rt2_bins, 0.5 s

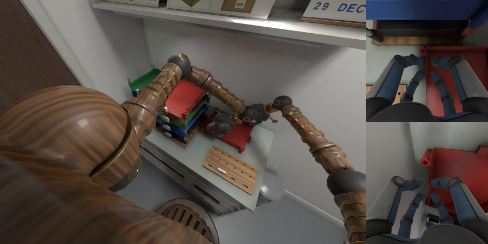R 888 48 83, 22 42 -88, -79 61 10, 38, tips 0 -29 179, 29 0 179, 0 29 179, -29 0 179. L 642 206 83, -3 55 -84, 68 63 39, 38, tips 0 29 179, 29 0 179, 0 -29 179, -29 0 179. Base. Head 38 49. Camera 101 48 772, 51 40 -76, 61 -79 0

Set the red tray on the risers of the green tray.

0 128 130 114 130 130 128 206 128 128 128 128 128 128 128 128 128 128 128 128 126 128 115 128 128 128 205 128 128 128 128 128 128 128 128 128 128 128 128 128 128 128 128 128
